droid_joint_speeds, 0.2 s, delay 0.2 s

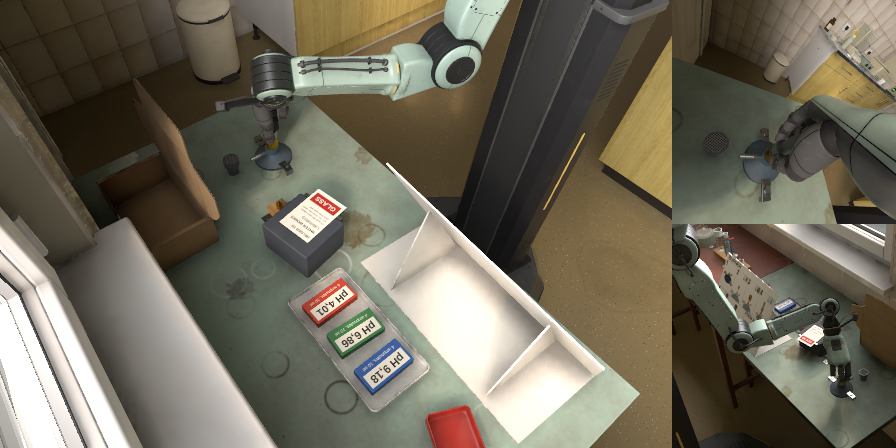R joints 11 11 90 -37 -104 89, 506 -211 82, 0 1 -100, -33 -94 -1, 20, tips 23 36 148, 31 76 150, 7 75 149, -14 48 75. Torso joints 732. Camera 782 594 855, -29 -52 -80, -87 49 0

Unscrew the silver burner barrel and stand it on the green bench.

[0.23, -0.37, 0.44, 0.44, 0.82, -1.38, 0.97, -0.005, 0.005, 0.002, 0.000, 0.000, 0.000, 0.000, -0.005, 0.001, 0.000, 0.004, -0.010, 0.000]
